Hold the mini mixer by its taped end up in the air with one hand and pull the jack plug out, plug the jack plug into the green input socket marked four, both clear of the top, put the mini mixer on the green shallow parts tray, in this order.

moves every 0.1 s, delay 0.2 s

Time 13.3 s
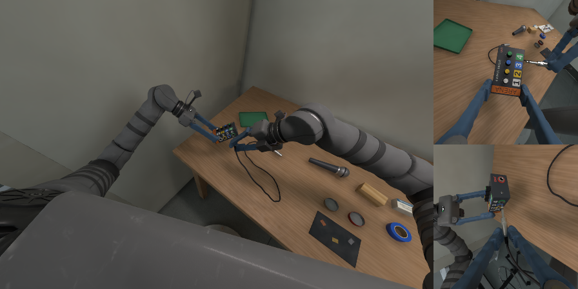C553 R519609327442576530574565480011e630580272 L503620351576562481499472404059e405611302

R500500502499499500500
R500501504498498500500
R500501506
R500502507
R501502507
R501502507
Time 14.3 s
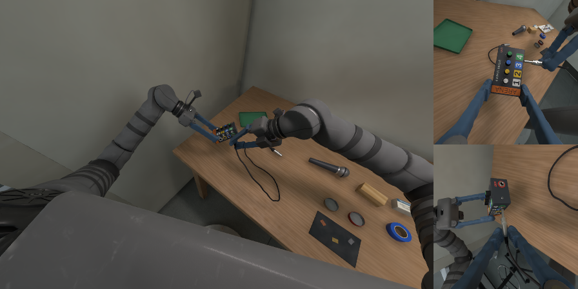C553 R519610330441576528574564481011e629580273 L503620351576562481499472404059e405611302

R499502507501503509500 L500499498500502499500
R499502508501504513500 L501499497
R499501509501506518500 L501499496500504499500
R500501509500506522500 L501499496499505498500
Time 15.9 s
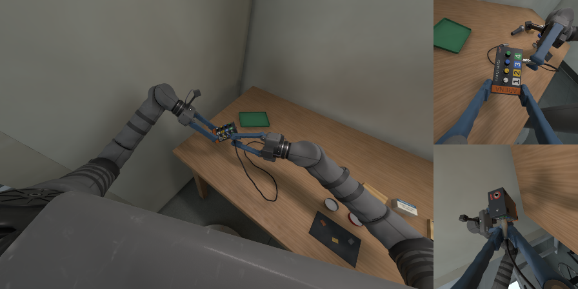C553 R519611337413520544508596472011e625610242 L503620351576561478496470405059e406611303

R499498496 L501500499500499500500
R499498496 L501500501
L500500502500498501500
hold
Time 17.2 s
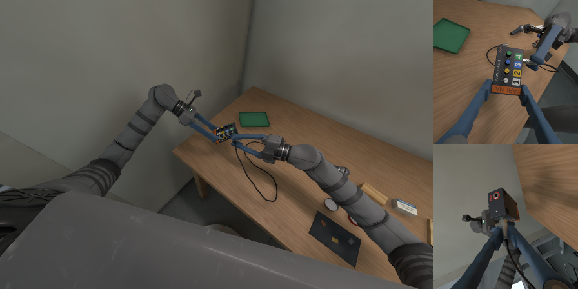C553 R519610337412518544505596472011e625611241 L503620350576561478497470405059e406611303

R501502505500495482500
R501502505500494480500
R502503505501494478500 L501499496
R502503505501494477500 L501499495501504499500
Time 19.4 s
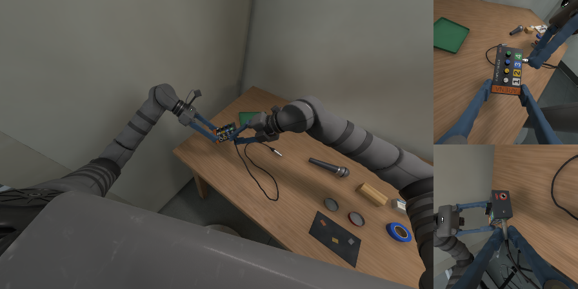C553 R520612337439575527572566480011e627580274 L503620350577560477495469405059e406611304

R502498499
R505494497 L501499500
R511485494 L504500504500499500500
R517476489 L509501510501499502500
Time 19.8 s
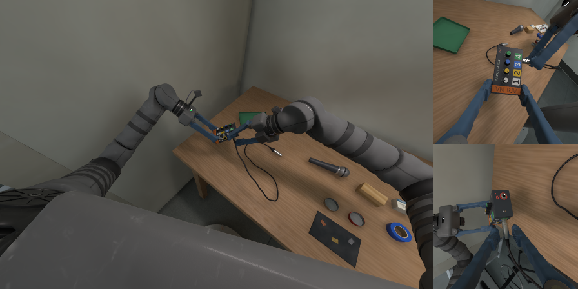C553 R520612337439574527572567480028e628581273 L503620351576561477496470405059e406611304

R522465483 L518503520502497504500
R526457477 L527505531504495507500e529493525
R528452473 L537508541505493510500e539490531
R527452472 L544509549506492512500e548486536
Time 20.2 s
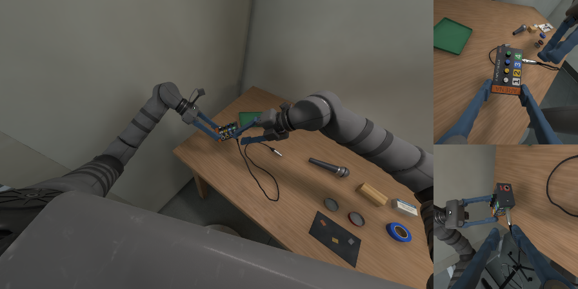C553 R526602332439574528572567480028e634575269 L508621356574564480499471404059e411609308

R523459476500499500500 L548509553507491513500e553481537
R516470482 L549509555507491513500e556477536
R510482489 L550509555508491513500
L550510556508491513500e557466533
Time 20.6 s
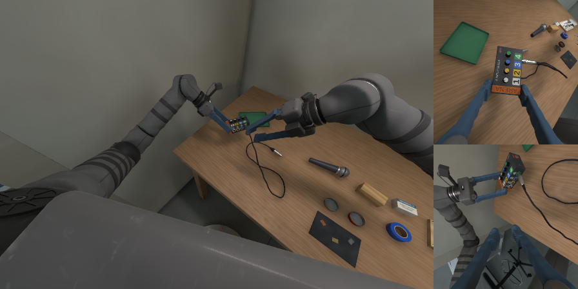C553 R534589324439574528572567480028e640567263 L522624371566575490511478403059e427604320

L550510556508491513500e558458532
L548510555508491513500e560453529
L544512551507491512500e561454522
L538515546507492510500e561459514
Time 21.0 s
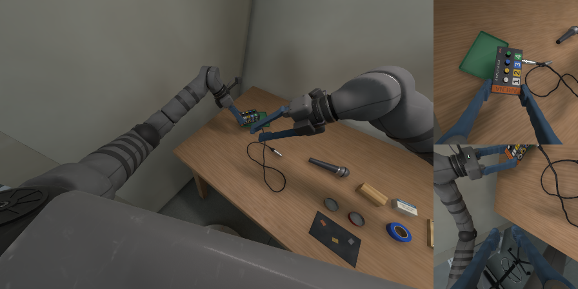C553 R535586323439574527572567480028e641566262 L539628388554584501522487403059e446592330

L529519535506494508500
L520521525505496505500
L511520514503497503500
L505516507
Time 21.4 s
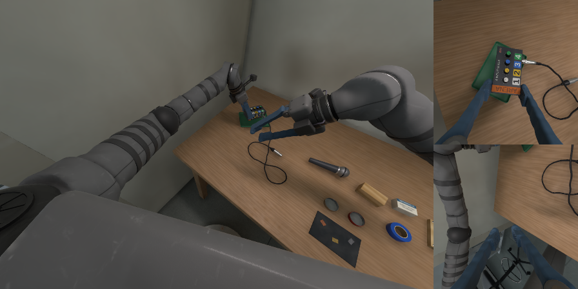C553 R535586323439574527572567480028e641566262 L549634401545589509529495405059e463581333

L502510502
hold
hold
hold
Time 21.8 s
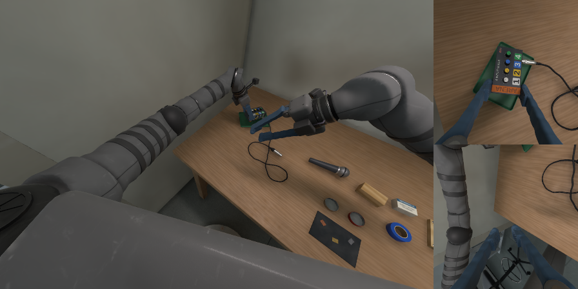C553 R535586323439574527572567480028e641566262 L551638402543589511531497405059e467581332

hold
L500502500500500498500
L499505500
L499509500501500497500
L499511500501500497500
L499513499
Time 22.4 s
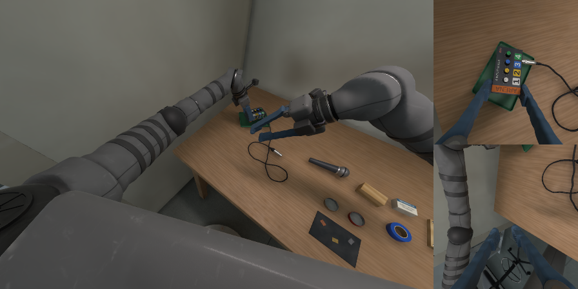C553 R535586323438574527572567480028e641566262 L551639402544589511531497405059e466582332

L499512500
L500510500
L500507500
hold
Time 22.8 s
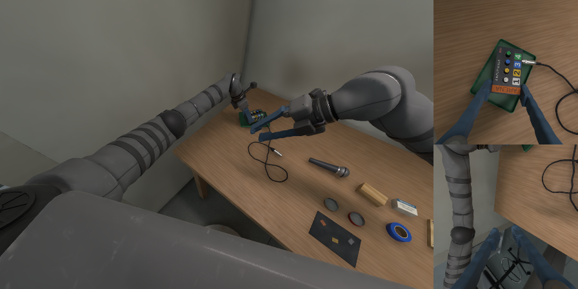C553 R535586323438574527572567480028e641566262 L550643402546588512531497405059e466585331

hold
hold
hold
L500499500
hold
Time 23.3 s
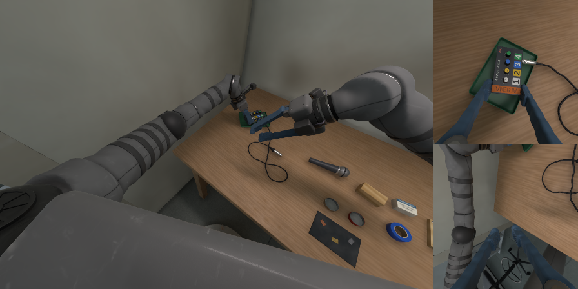C553 R535586323438574527572567480028e641566262 L550644402546588512531497405059e466585331

hold
hold
L500500500500500500521
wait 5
L499499500
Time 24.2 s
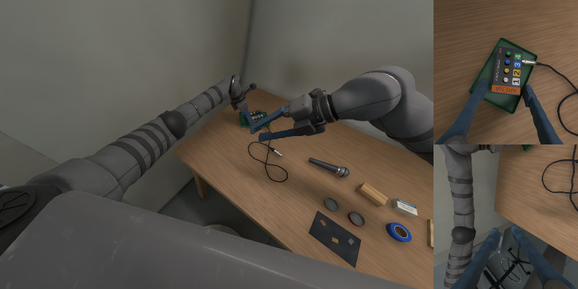C553 R535586323438574527572567480028e641566262 L550644402546588512531497405080e466585331

L498497500
L497490499
L494479498
L492467498
L489456497
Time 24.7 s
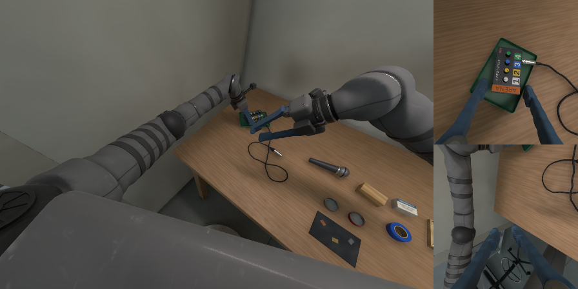C553 R535586323438574527572567480028e641566262 L550642402546588512531497405080e464584332

L488450497
L488450496
L489458497
L492468497
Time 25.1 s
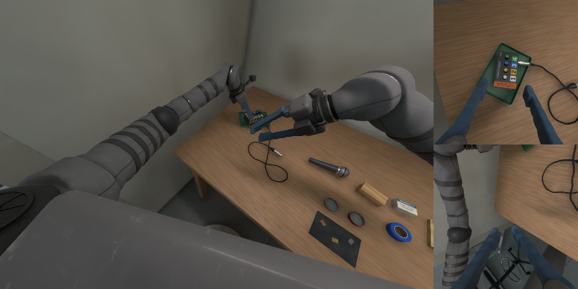C553 R535586323438574527572567480028e641566262 L547629401546588513531497405080e457580335

L495479498
hold
hold
hold
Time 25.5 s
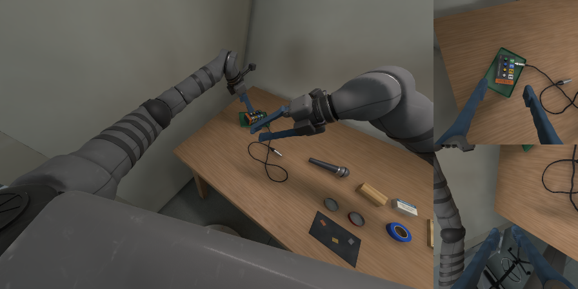C553 R535586323438574527572567480028e641566262 L544619401546588512531497405080e454576336

hold
hold
hold
hold
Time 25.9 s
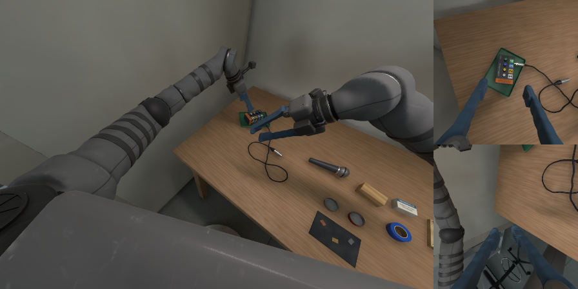C553 R535586323438574527572567480028e641566262 L544618401546588512531497405080e454576337

hold
hold
hold
hold
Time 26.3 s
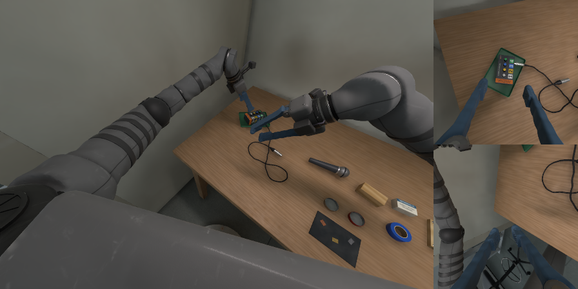C553 R535586323438574527572567480028e641566262 L544618401546588512531497405080e454576336

hold
hold
hold
hold
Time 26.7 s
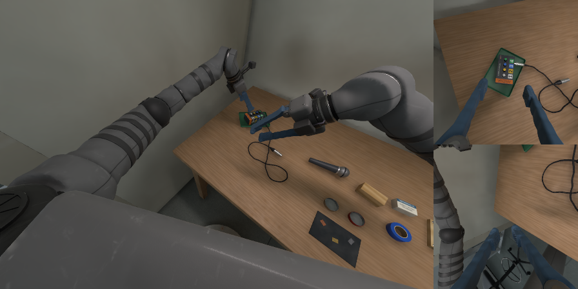C553 R535586323438574527572567480028e641566262 L544618401546588512531497405080e454576337

done
